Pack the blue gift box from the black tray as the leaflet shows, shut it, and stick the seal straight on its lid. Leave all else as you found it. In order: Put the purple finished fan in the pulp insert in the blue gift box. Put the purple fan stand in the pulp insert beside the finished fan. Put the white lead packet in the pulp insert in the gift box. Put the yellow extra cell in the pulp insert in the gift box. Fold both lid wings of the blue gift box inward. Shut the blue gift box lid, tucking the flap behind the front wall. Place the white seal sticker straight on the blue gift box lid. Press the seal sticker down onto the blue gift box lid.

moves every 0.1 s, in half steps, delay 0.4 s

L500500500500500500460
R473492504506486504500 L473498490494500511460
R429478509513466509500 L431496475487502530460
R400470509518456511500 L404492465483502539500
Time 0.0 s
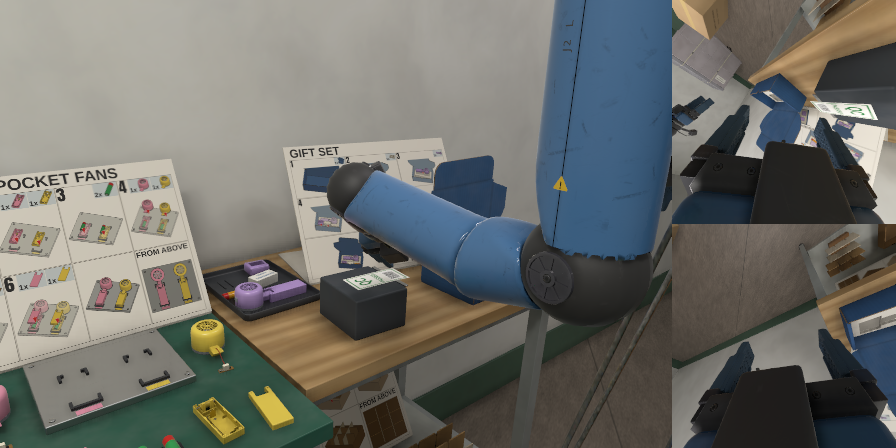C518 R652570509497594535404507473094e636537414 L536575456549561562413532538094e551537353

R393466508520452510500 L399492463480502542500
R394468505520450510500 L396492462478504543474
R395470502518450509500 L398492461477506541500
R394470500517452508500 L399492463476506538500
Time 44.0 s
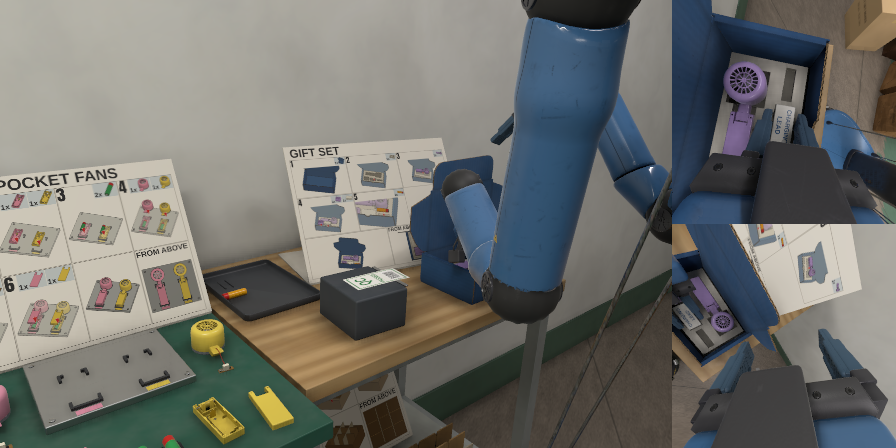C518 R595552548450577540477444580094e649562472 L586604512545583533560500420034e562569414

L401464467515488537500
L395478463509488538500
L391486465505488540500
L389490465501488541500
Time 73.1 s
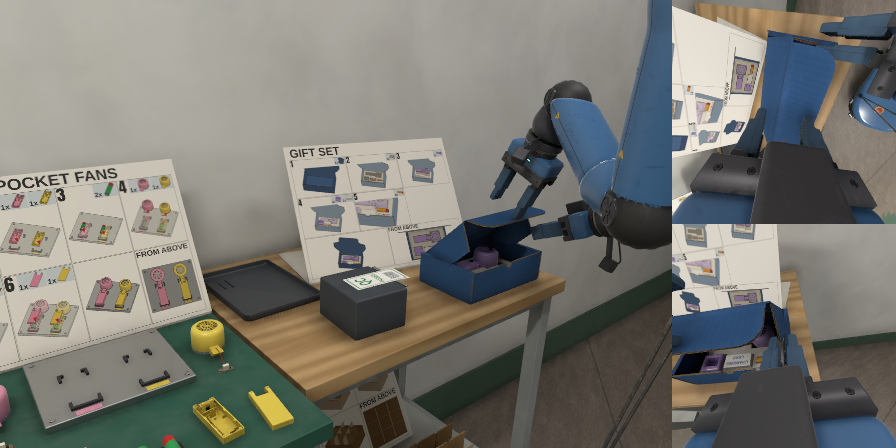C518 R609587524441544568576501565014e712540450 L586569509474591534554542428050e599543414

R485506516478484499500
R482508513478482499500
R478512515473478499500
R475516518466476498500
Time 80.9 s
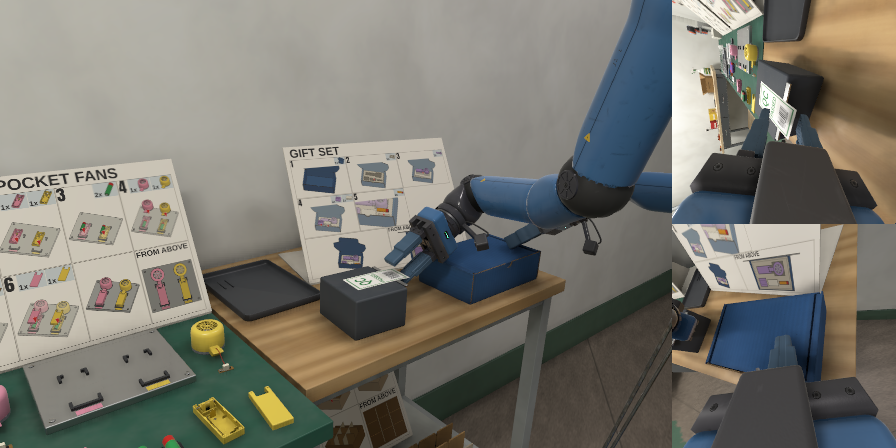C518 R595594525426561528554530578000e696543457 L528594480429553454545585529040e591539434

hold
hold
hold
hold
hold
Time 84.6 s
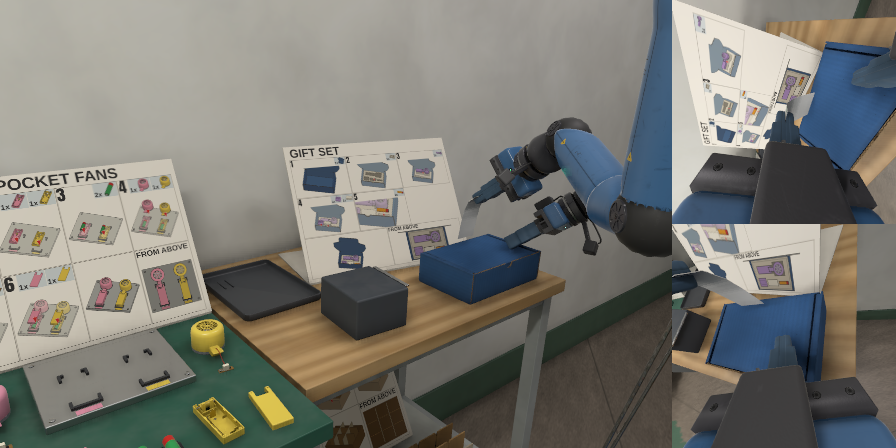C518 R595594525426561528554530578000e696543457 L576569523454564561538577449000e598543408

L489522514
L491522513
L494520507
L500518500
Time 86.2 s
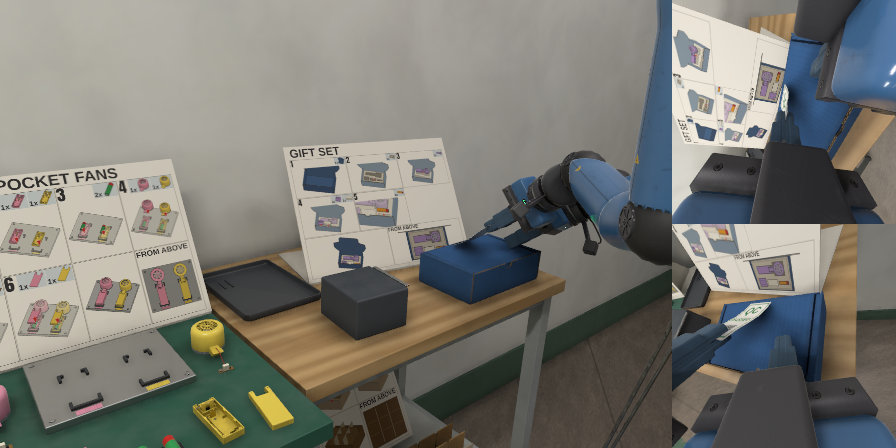C518 R595594525426561528554530578000e696543457 L582583514454564561538577449000e597543399

L502524499
hold
hold
hold
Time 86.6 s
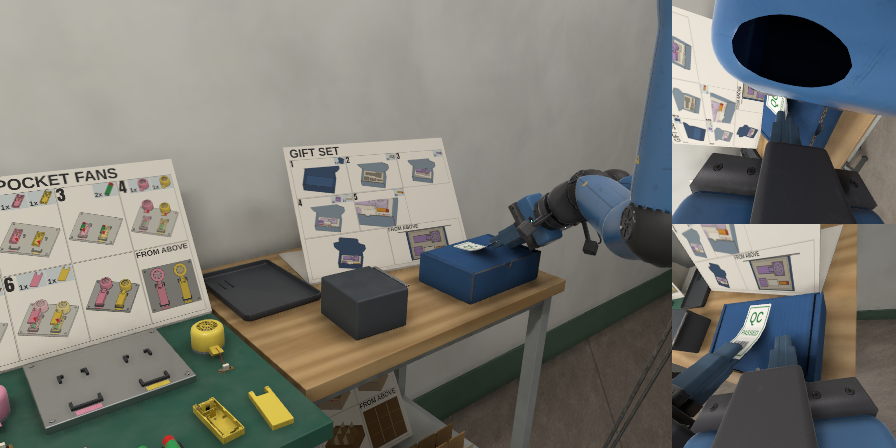C518 R595594525426561528554530578000e696543457 L584592511454564561538577449000e596542398

hold
L498502501
L504502494
L511500486
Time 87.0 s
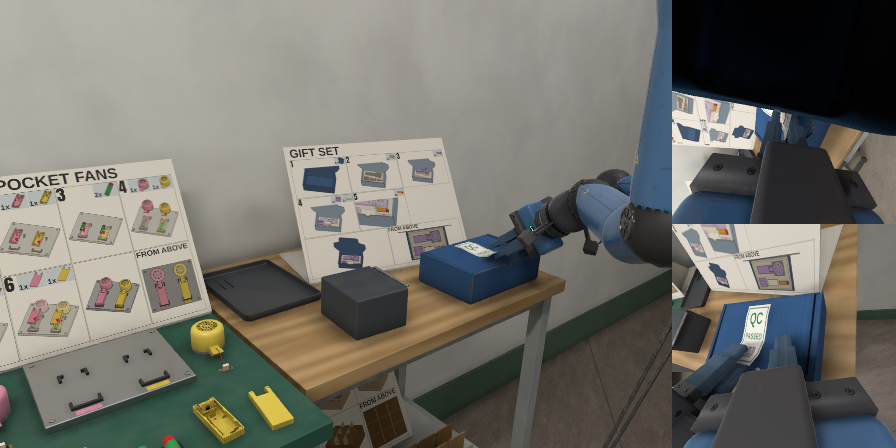C518 R595594525426561528554530578000e696543457 L584593511453564561538577449012e596542398

L514498483
L513498485
L507500492
hold
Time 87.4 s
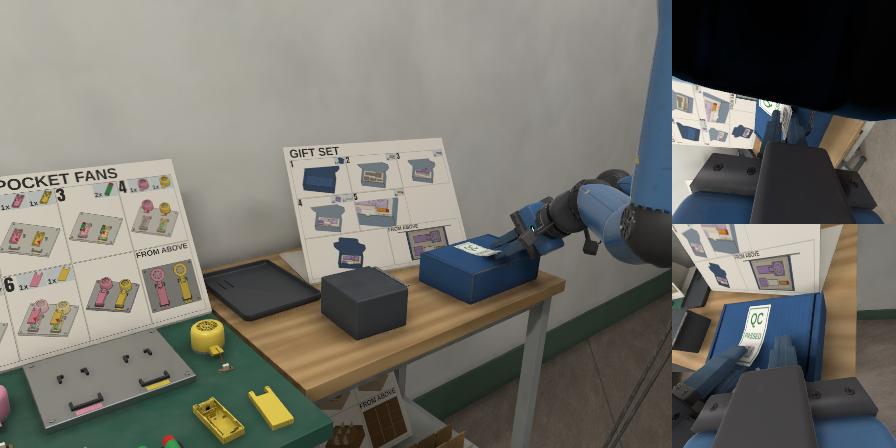C518 R595594525426561528554530578000e696543457 L585593509453564561538577449012e596542396

hold
L497502503
L494500507
L476486533
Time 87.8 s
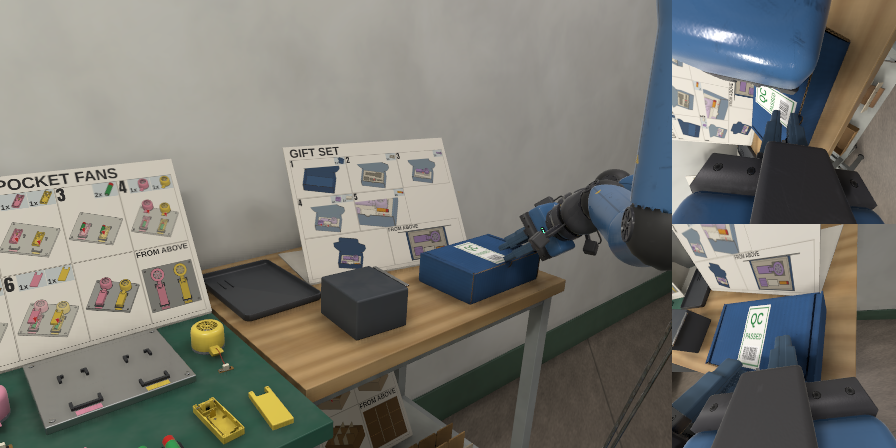C518 R595594525426561528554530578000e696543457 L588592506453564561538577449012e595542394

L454474563
L442484580
L440502581
L441514578
L449520570
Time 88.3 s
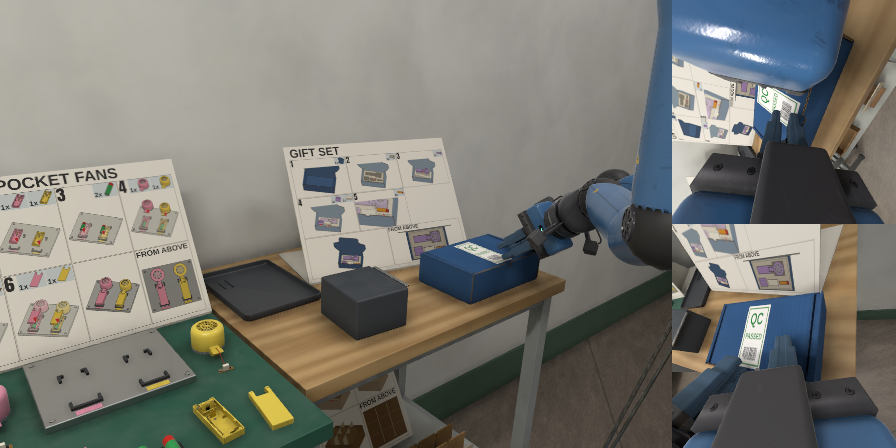C518 R595594525426561528554530578000e696543457 L585590511454564562538577449012e597543399

L469528543
L492532510
L513524485
L525518469
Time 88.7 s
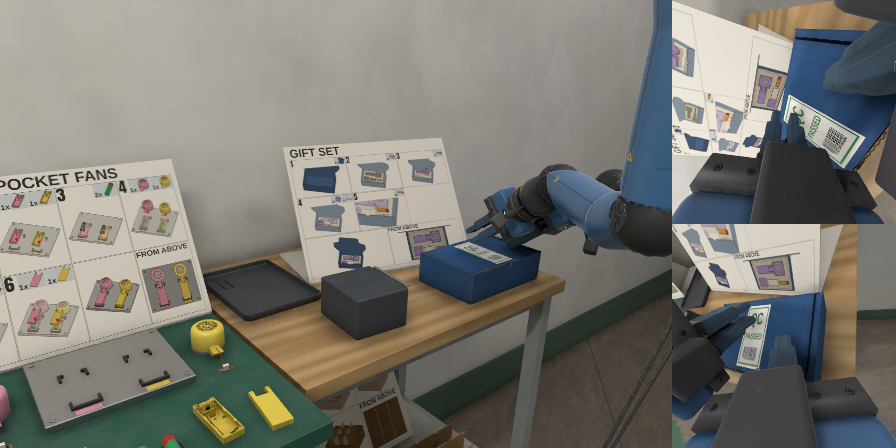C518 R595594525426561528554530578000e696543457 L571591529454564561538577449012e598543414

L531520457
L531518453
L534518449
L534518449
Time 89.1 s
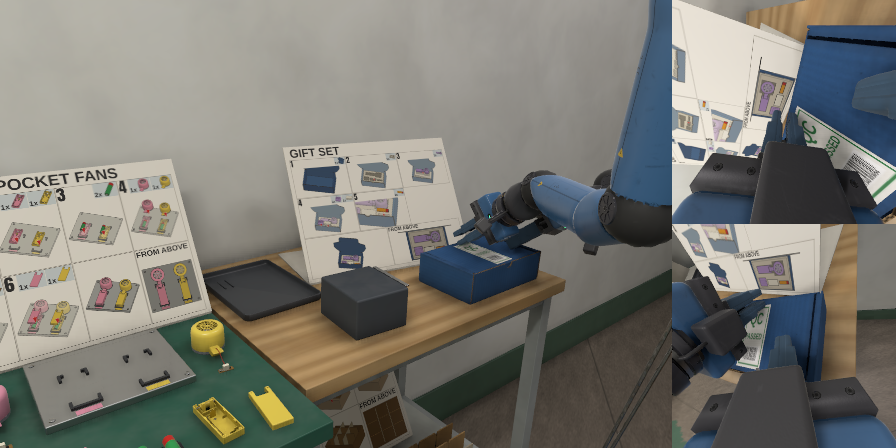C518 R595594525426562528554530578000e696543457 L571593529453562562538578450009e598543413

L533518452
L533518452
L533518452
L531518453
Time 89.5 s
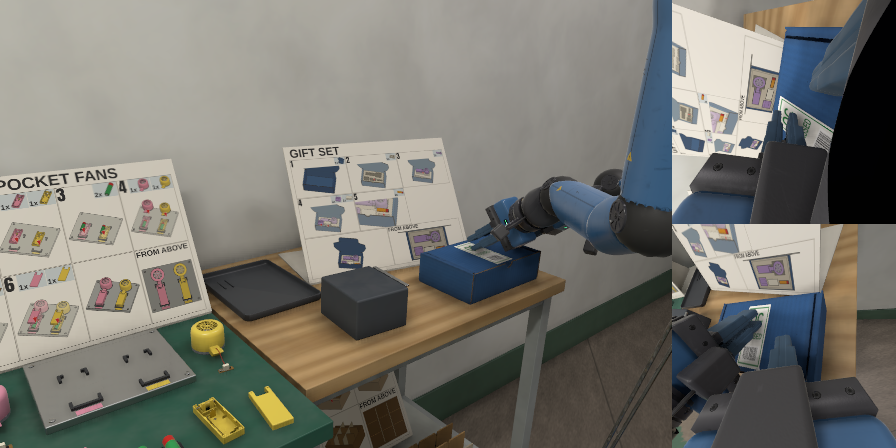C518 R595594525426562527554530578000e696543457 L577594521453562563537579451009e598543405

L520518467
L508516483
hold
hold
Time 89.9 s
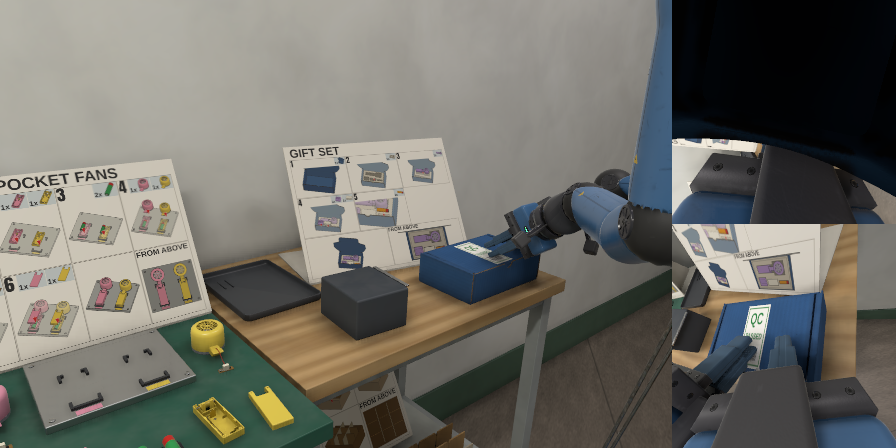C518 R595594525426562527554530578000e696543457 L584594512453561563537579451009e596542398

R505506497 L503486492
R510476498497498493520 L499456489494500496526
R529450500498500496500 L484430474
R553436500499500498540 L468422451499500498540
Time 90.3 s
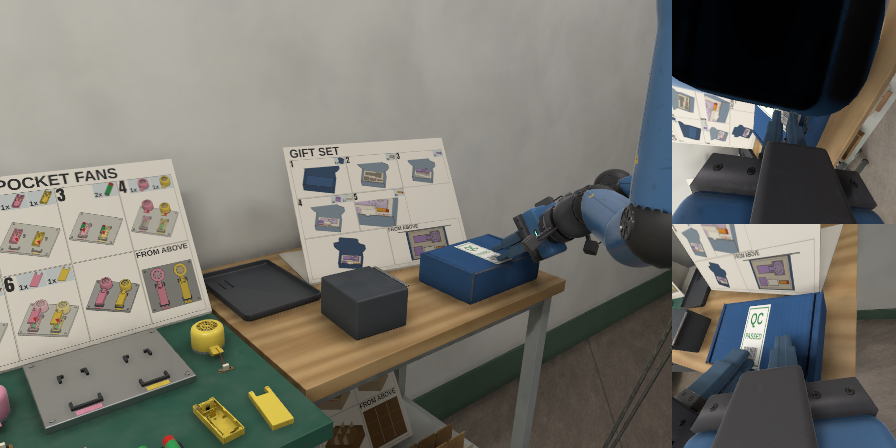C518 R595594525426562527554530578000e696543457 L586594510453562563537578450011e596542397

R566434496500500500500 L462418438500500500540
R566434496500500500540 L461424441501498502540
R565438498500500500540 L475454465500498500533
R560444501500500500530 L491488491
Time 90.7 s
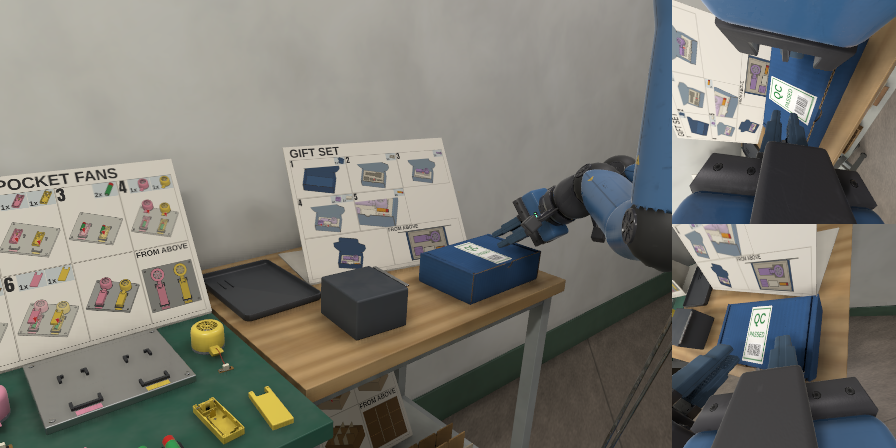C518 R601586525428564526555530578001e700543453 L582581504454564561539576448013e595541389

R537466503
L499502503
hold
hold
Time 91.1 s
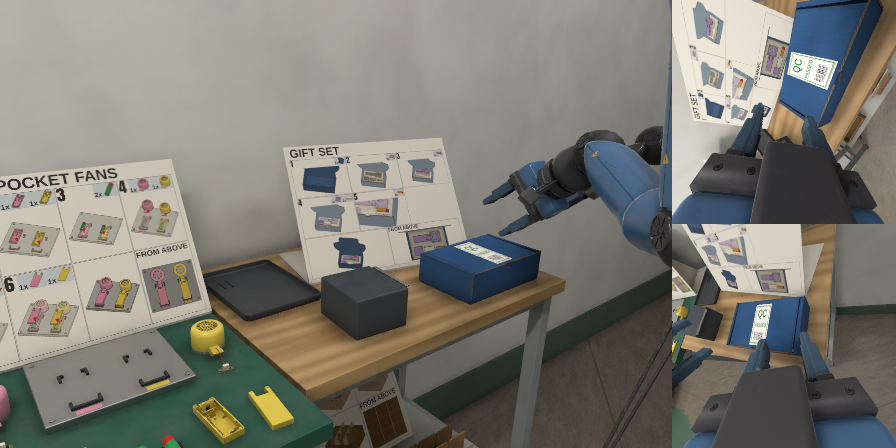C518 R616572524428564526555530578059e704541444 L577571496454565561539576449060e595539381

hold
hold
hold
hold
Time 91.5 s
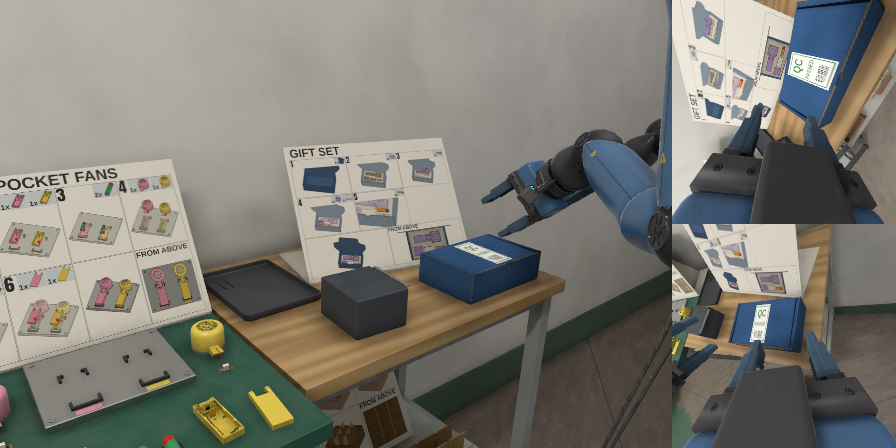C518 R617570524428564526555530578060e704541443 L577571496454564561539576449060e595539381

hold
hold
L502500495
hold
hold
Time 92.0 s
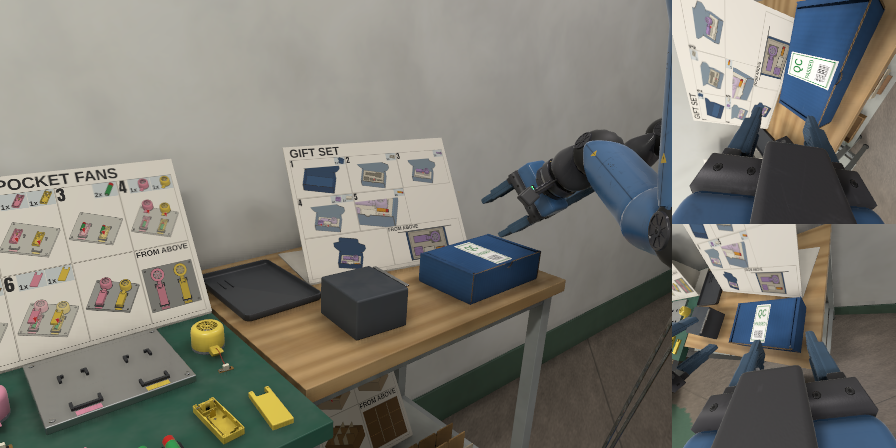C518 R617570524428564526555530578060e704541443 L577571496454564561539576449060e595539381

hold
hold
hold
hold
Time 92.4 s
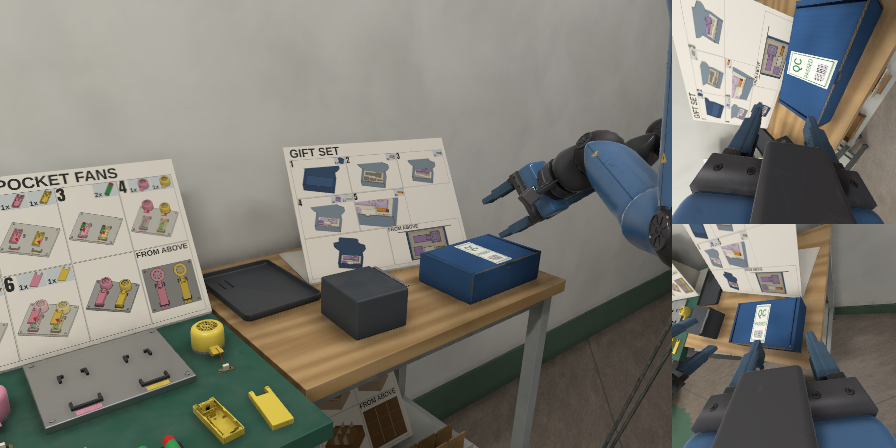C518 R617570524428564526555530578060e704541443 L577571495454564561539576449060e595539380

hold
hold
hold
hold
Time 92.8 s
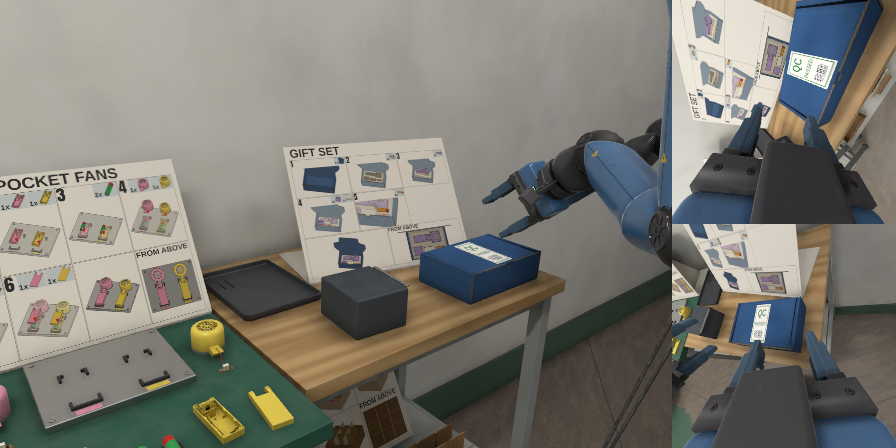C518 R617570524428564526555530578060e704541443 L577571495454564561539576449060e595539380

hold
hold
hold
hold
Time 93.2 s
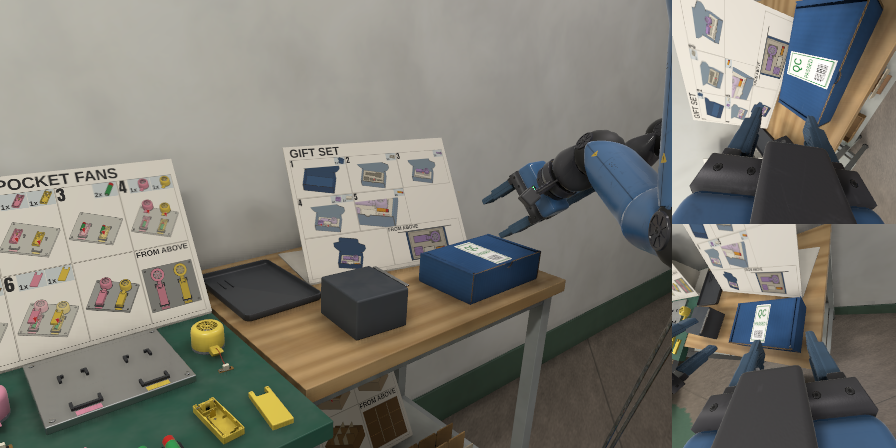C518 R617570524428564526555530578060e704541443 L577571495454564561539576449060e595539380

done
